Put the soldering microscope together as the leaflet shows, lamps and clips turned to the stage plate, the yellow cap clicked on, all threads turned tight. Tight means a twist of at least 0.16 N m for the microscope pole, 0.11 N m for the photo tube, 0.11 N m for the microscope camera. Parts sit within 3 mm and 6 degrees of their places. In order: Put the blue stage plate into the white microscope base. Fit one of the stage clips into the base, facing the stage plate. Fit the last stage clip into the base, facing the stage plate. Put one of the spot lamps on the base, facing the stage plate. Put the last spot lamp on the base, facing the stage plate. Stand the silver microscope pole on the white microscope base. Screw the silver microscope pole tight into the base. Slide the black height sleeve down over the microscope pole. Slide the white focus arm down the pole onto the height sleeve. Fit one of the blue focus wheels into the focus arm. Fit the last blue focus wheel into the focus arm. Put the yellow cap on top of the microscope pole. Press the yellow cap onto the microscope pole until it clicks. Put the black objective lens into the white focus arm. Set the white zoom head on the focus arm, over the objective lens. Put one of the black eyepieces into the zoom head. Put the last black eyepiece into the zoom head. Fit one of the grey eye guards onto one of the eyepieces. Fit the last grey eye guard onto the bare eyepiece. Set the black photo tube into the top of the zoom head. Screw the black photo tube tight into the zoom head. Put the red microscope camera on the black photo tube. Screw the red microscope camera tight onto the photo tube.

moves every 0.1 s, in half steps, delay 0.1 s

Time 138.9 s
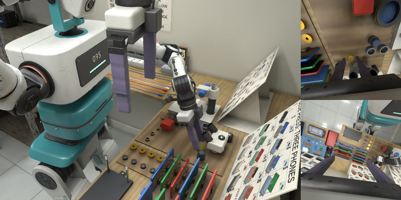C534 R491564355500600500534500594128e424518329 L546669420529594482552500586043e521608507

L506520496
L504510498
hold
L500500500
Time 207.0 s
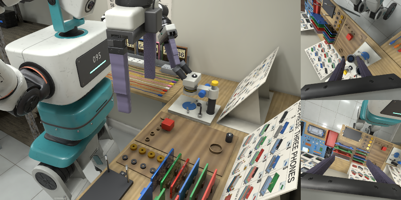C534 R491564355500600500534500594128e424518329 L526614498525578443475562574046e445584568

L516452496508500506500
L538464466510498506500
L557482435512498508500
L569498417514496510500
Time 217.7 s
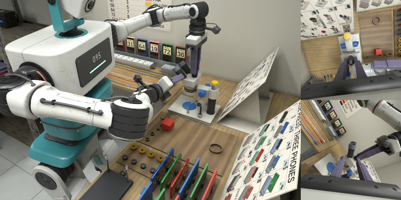C534 R527625478560515579558424470044e485586357 L548622491503600499435502424027e502574549

R498502502506508504500 L500502500500504500500
hold
hold
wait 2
L500502500500498500510
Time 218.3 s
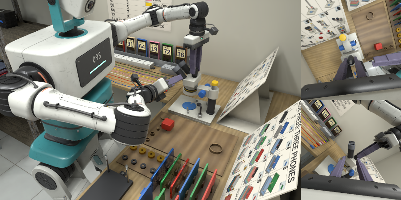C534 R527625479564513576558427464044e485589358 L548622491503600499432502427027e502574549

hold
hold
L500502500500500500500
hold
hold
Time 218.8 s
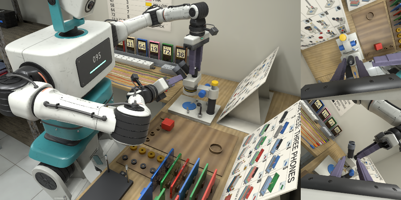C534 R527625479564513576558427464044e485588358 L548622491503600499432502427037e502574549

R504500506 L500500500500476500500
R510502516 L500500500498432500500
R514506526500502502500 L502500500496402500500
R520506534 L502500500496392500500e498492500
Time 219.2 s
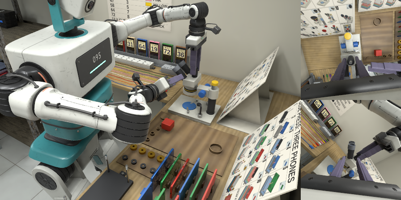C534 R529626482564514576558427464044e486589361 L548622491503600499469500405037e502575549

R522504538 L500500500496390500500
R522504538 L500498500496390500500
R518502532 L500500500496390502500
R514500524 L500500500496390502500
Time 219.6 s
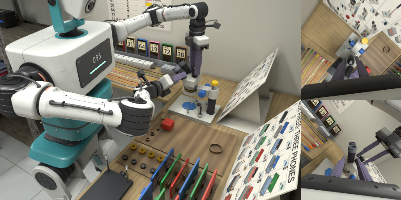C534 R533627490564514576558427464044e487590369 L548622491503600499549498413037e502574549

R510500514 L500500500496390500500
R504500506 L500500500498390500500
L500500500498390502500e500494500
L500500500496390502500
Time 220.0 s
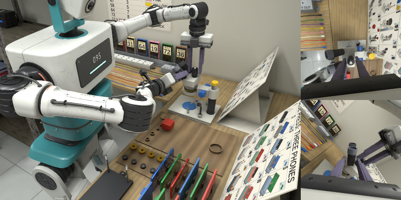C534 R535627492564514575558427464044e487590371 L548622491503600500597497476037e502574549

L500500500496392500500
L500500500496392500500
L500500498496390502500
L500500500496390502500
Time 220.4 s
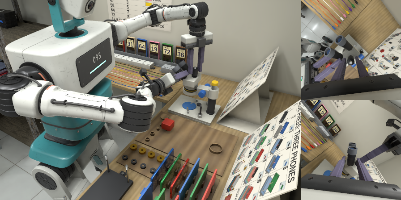C534 R535627492564514575558427464044e487590371 L548622491503600499584498555037e502574549

L500500500496390502500e498496502
L500500500498390500500
L500500500498390500500
L500502500496392502500
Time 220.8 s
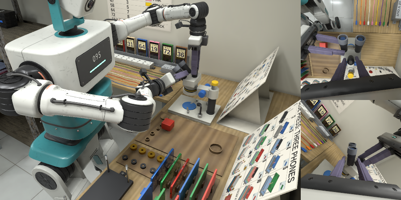C534 R535627492564514575558427464044e487590371 L548622491503600500516500599037e502573549

L500500500496392502500e496492502
L500500500496390500500
L500498500496390500500
L498500500496390500500
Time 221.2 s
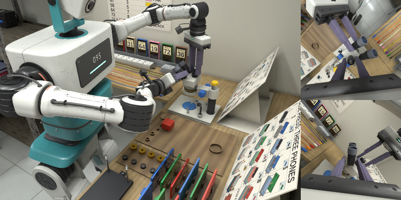C534 R535627492564514575558427464044e487590371 L548622491503600499439503579037e502573550

L500500500496390500500
L500500500496390502500
L500500500496390502500
L500500500496392500500
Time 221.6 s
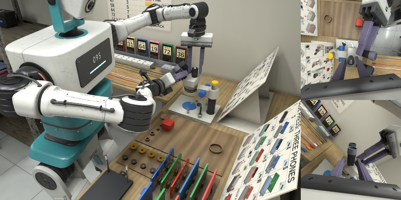C534 R535627492564514575558427464044e487590371 L548622491503600499400503509037e502573550

L500500500498416500500e498496502
L500500500498458500500
hold
hold
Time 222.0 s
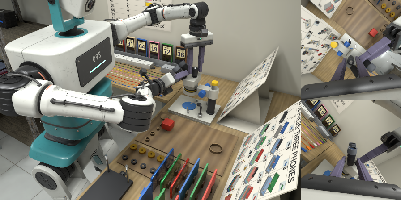C534 R535627492564514575558427464044e487590371 L548622491503600499404503471037e502572550

hold
R500500500500500500473 L500500500500500500478
hold
hold
hold
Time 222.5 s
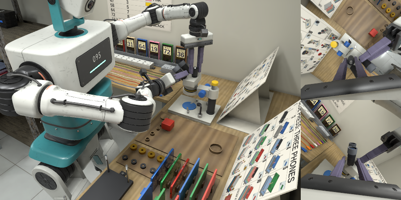C534 R535627492564514575558427464030e487590371 L548622491503600499404503471027e502573550

hold
hold
L500500500502526500500
L500500500502568500500
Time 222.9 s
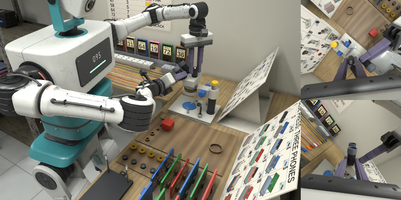C534 R535627492564514575558427464030e487590371 L548622491503600499403503478027e502573550

L500500500504598500500
L500500500504608500500
L500500500504610500500e500498500
L500500500504610500500
